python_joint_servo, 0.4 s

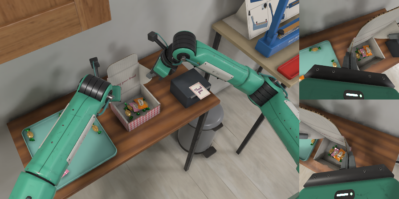R joints 80 25 -51 88 -114 93 19, 723 -98 940, 44 29 -85, 55 -84 0, 1. L joints 112 31 -100 88 -84 62 24, 722 82 941, 44 -30 -84, -56 -83 0, 1. Torso joints 411. Base. Camera 206 261 1651, 48 -33 -81, -56 -83 0
right.servo_j([1.396, 0.436, -0.896, 1.534, -1.997, 1.630, 0.324])
right.gripper.move(0.001)
left.servo_j([1.951, 0.537, -1.744, 1.527, -1.475, 1.087, 0.425])
left.gripper.move(0.001)
torso.move(0.411)
base.move(0.000, 0.000, 0.000)

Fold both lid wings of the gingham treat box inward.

right.servo_j([1.417, 0.393, -0.945, 1.576, -2.135, 1.706, 0.654])
right.gripper.move(0.000)
left.servo_j([2.029, 0.464, -1.839, 1.569, -1.585, 1.127, 0.838])
left.gripper.move(0.000)
